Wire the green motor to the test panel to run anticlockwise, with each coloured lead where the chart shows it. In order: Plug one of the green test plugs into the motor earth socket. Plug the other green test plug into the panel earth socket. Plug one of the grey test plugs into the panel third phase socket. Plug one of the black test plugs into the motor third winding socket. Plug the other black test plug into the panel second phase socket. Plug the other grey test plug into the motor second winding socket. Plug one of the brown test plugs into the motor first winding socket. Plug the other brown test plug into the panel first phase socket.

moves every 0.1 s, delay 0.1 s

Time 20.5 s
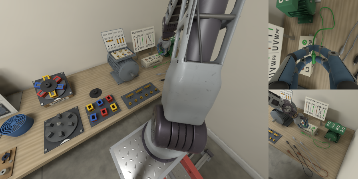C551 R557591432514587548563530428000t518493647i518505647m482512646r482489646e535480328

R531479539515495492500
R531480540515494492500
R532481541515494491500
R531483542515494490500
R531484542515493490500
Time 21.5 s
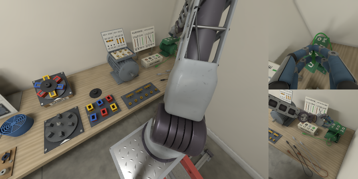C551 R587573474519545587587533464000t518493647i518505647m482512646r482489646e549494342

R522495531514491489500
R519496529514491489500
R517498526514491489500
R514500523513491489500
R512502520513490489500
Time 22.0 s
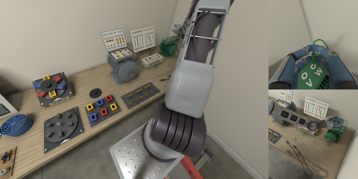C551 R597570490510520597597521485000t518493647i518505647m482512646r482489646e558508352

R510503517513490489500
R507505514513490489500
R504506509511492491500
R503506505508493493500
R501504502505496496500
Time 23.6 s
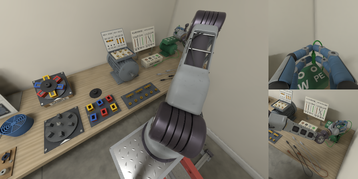C551 R602575496493497600600501507000t518493647i518505647m482512646r482489646e569530360

R500508500
R500507500
R500507500
R500505500r500509497
Rt500508496i500487494m500490496r500510496
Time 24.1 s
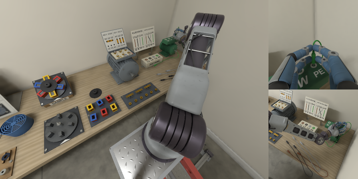C551 R602578496493497600600500507000t518493647i518505647m482512646r482489646e570532361

Rt500507497i500489495m500492497r500508497
Rt500508497i500488495m500491497r500509497
Rt500509496i500486494m500489496r500511496
Rt500510495i500485493m500488495r500512495
Rt500511495i500484492m500486494r500513494
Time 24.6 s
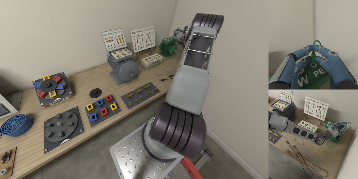C551 R602579496493497600600500507000t518493647i518505647m482512646r482489646e570532361

R500506500i500482491m500485494r500515494
R500509499t500512494i500481490m500484493r500516493
R500511499t500513493i500480489m500483492r500517492
R500511499t500514493i500479489m500482492r500518492
R500513500t500515493i500478488m500481491r500519491
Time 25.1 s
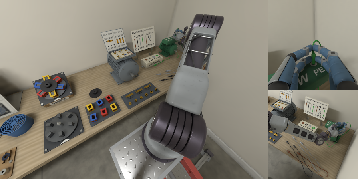C551 R602580496493497600600500507000t519494647i518505647m482512646r482489646e570533361

R500513501t500516492i500476487m500480490r500521490
R500514501t500514492i500478488m500481491r500519491
R499514501t500515492i500477487m500480491r500520490
R500513501t500516491i500476486m500479490r500521489
R500513502t500517491i500475485m500478489r500523489
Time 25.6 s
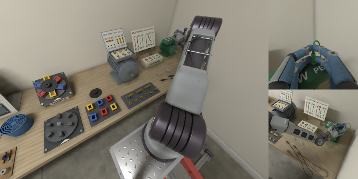C551 R602581496493496600600500507000t519494647i518505647m482511646r482490646e570535362

Ri500476486m500479490r500521490
Ri500475485m500478489r500523489
Rt499518490i500473484m500477488r500524488
Rt499519490i500472483m500476488r500525487
Rt499520489i500471482m500475487r500526486
Ri500470481m500474486r500527485
Rt499521488i500469480m500473485r500528484
R500508502t499522487i500468479m500471484r500529483
R500503501t499523486i500467477m500471483r500530482
R500499501t500524486i500466477m500470483r500531482
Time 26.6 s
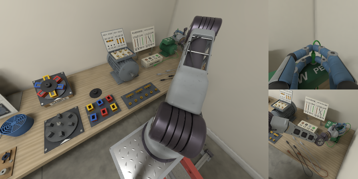C551 R602581496493497600600500507000t519494647i518504647m482511645r482490646e570535362

R500497502m500470482
Rt500516491i500476485m500478489r500523488
Rt499500497i500498495m500495497r500505497
Rt500488500i500513499m500507501r500492501
Rt500486500i500516500m500509501r500491501
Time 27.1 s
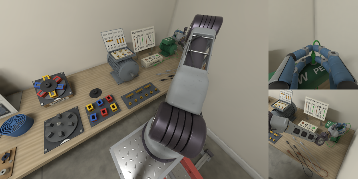C551 R602581496493498600600501507000t519492646i518505646m482511645r482489646e570534361

Rt500487501i500516501m500510501r500490501
R500500500t500496501i500507501m500505501r500495501
Rm500501500r500499500
Ri500499500
R500500499t500501500i500499500m500499500
R501500497
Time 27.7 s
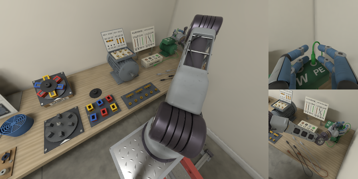C551 R602580496493498600600501507024t519480647i518520646m482520646r482480647e570534361

R500499493498501500500
R500498488496502501500
R497497484493505503500
R495498480491507505500
R489496474488509506500
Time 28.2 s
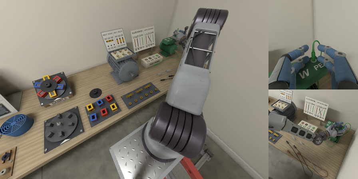C551 R602580492496503600600503503023t519480647i518520646m482520646r482480647e569527359

R487497469485511507500
R482497466484511507500
R479499465484511507500
R477500463484511507500
R475502463483510507500
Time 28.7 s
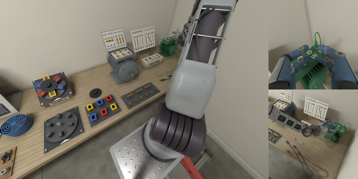C551 R595579476512527596598513484023t519481647i518520646m482520646r482480647e558504348

R474504462483509508500
R473505462483508509500
R472507463483508510500
R472508464483507510500
R472510465483507511500
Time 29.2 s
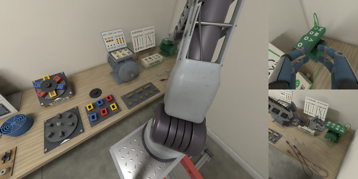C551 R582582457521555581591520464023t519481647i518520646m482520646r482480647e546488336

R474511466484506511500
R473512468484505512500
R474513470484505513500
R476514472485504514500
R478514474486504515500
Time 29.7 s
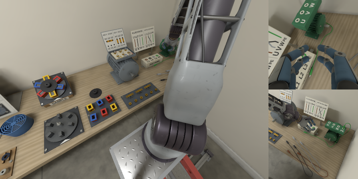C551 R568589439514579560582525448023t519481647i518520646m482520646r482480647e540481329

R480514476486504515500
R482515478486504515500
R485515481487504516500
R488514485489504516500
R492512490491504514500
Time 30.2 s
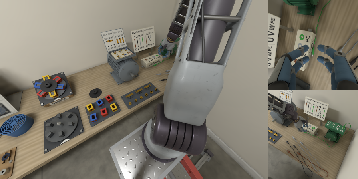C551 R557597426495592539570531436023t519481647i518520646m482520646r482480647e541482329

R496510494493503511500
R499505498496502508500
R500503499
R501501500499500502500
R500501500
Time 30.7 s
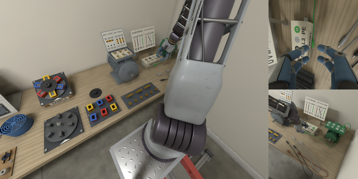C551 R555601423480593530561536429023t519481647i518520646m482520646r482480647e545485332

hold
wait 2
Rt500497500i500503500m500503500r500497500
R501500499500501499500t500493500i500507500m500507500r500494500
R501500498499501499500t500490500i500510500m500510500r500491500
R501501498498501499500t500489500i500511500m500511500r500489500
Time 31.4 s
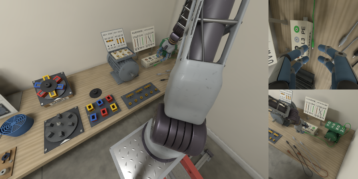C551 R555601423480593530560536429029t519477647i518522646m482522646r482478647e545485333

R502501498498501499500t500489500i500511500m500511500r500488500
R502501497498501498500t500489500i500511500m500511500r500488500
R502501496497501498500t500489500i500512500m500512500r500488500
R502502496496502498500t500489500i500512500m500512500r500488500
R503503496496502498500t500489500i500512500m500512500r500488500
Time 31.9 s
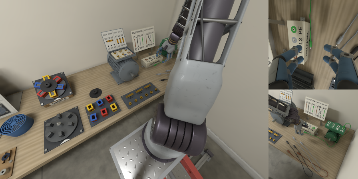C551 R556602421483595527560532427063t519460647i518539647m482539647r482461647e544485333

R502503496496502497500t500489500i500512500m500512500r500489500
R502504496495502497500t500490500i500511500m500512500r500489500
R502504496495503497500t500490500i500511500m500511500r500489500
R503505496495503497500t500489500i500511500m500511500r500488500
R502505496495503497500t500489500i500511500m500511500r500489500
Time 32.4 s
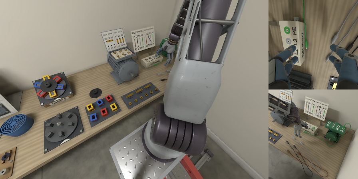C551 R557604419488597520558523422098t519443647i518557647m482557647r482443647e544486334

R502506497495503497500t500489499i500511499m500511499r500489499
R502507497495503497500t500492500i500510500m500510500r500491500
R501507497494502497500t500495500i500506500m500506500r500494500
R501507497494502497500
R501507498495503497500
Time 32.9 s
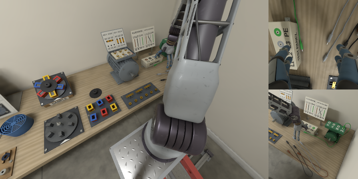C551 R558607417494599511555513417126t519427647i518574647m482574647r482426647e543488337

R501507499495503497500
R500508499495502497500
R501507499495502497500
R501507499495503497500
R500507500495503497500
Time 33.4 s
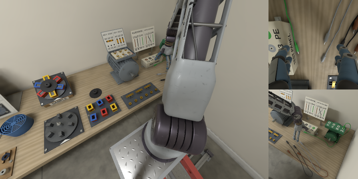C551 R559610416499600502552502414126t519426647i518574647m482574647r482426647e542491341

R499507500496502498500
R500506500497501498500
R500505499497502498500
R500504500497502498500
R500504500497501499500
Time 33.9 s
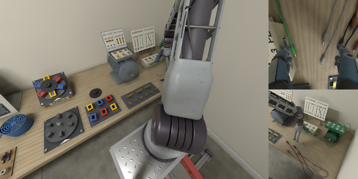C551 R559614415503600495548494413126t519426647i518574647m482574647r482426647e541494345

R500504500498501499500
hold
R500501500499500499500
R500503501
R499505501
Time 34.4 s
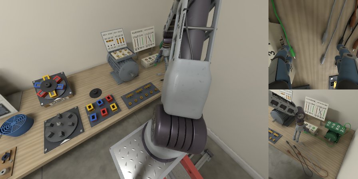C551 R559615415505600492547491412126t519426647i518574647m482574647r482426647e541496346

R499506501
R499506501
R499506502
R499505501
R499505501
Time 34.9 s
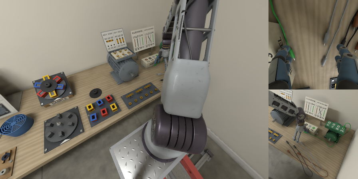C551 R558618416505599491547490412126t519426647i518574647m482574647r482426647e541498348

R500504501
R500504501
R500504500
R500504500
R500503500
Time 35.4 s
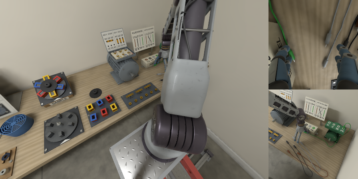C551 R558620416505599491547490412126t519426647i518574647m482574647r482426647e541499349

R501502498
R503502496
R504501494
R504501493
R505500492
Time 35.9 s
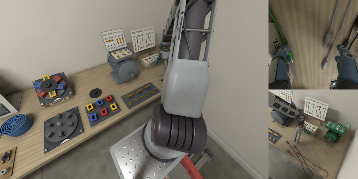C551 R559621415505600492547491412126t519426647i518574647m482574647r482423646e541499349

R505501492r500504501
R504500493
R503499494r500504501
R502495497
R500492500r500501501
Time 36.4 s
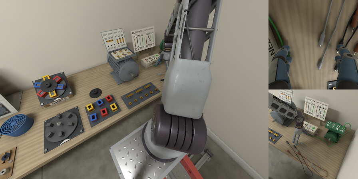C551 R561621411505600492547490412126t519426647i518574647m482574647r482427646e542497347

R496492506r500499500
R493495510
R493499512
R494501510r500499500
R497502506
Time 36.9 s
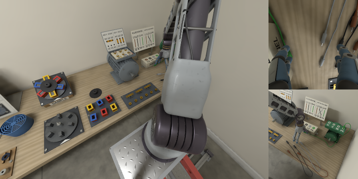C551 R559618414505599491547490412126t519426647i518574647m482574647r482427647e541497347

R499501502
hold
hold
R506499502
R513497505500500499500
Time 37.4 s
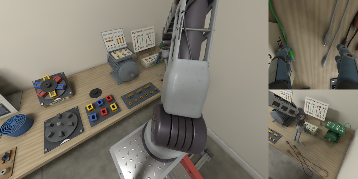C551 R559618416505599491547490412126t519426647i518574647m482574647r482426647e541498348

R521496509501500497500
R527496513502500495500
R532497518502500495500
R535498521503499495500
R535500522503499495500
